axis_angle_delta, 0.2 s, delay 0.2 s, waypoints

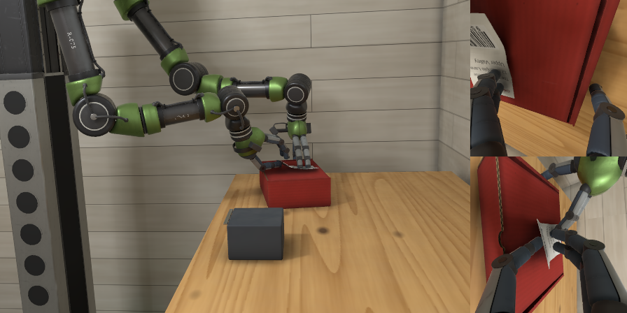R 577 17 894, 68 53 -51, 53 12 84, 13, tips 0 -16 146, 12 14 146, -12 14 146. L 631 119 846, 6 -30 -95, -16 94 -30, 126, tips 0 75 145, 12 -80 144, -12 -79 144. Base. Camera 647 -1417 1187, -13 97 -19, 99 13 -4

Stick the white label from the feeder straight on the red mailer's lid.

right position: 0.1 0.0 0.3; rotation: -0.21 0.96 0.16 0.1; gripper: 2.5; thumb: 0.0 -0.8 -0.1; index: 0.0 0.4 0.0; middle: 0.0 0.4 0.0
left position: -0.1 0.0 -0.5; rotation: 0.93 0.35 0.14 1.6; gripper: 12.2; thumb: 0.0 0.0 0.0; index: 0.0 1.3 0.5; middle: 0.0 1.1 0.4
base: 0.0 0.1 -0.1
